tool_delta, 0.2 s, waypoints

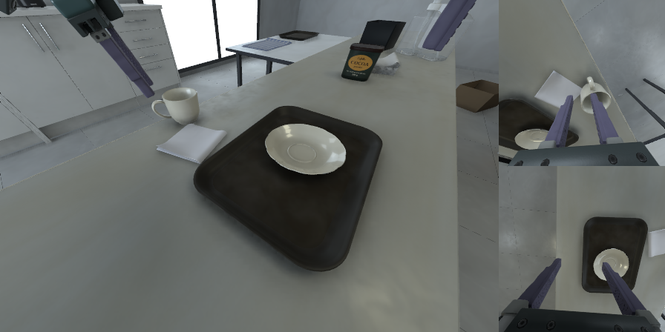R 161 14 109, 0 100 0, -76 0 65, 80. L -206 127 347, 21 96 20, -39 -11 91, 34. Camera 240, 0 72 69, 100 0 0

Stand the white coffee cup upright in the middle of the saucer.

R500500500 L517524505507507480500
